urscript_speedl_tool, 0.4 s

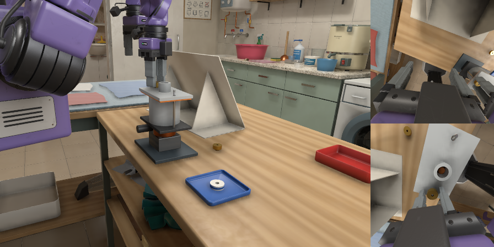R -82 136 809, 0 100 0, -53 0 -85, 36. L -170 70 1006, 0 100 0, 68 0 -74, 94. Base. Camera 328, 1 31 95, 100 -2 0

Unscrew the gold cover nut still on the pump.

speedl(in_tool([0.000, -0.001, 0.000, 0.00, 0.00, -0.85]), a=5) # right
rq_move(255) # right
speedl(in_tool([0.000, 0.000, 0.000, 0.00, 0.00, 0.00]), a=5) # left
rq_move(0) # left
set_base([0.000, 0.000, 0.000])
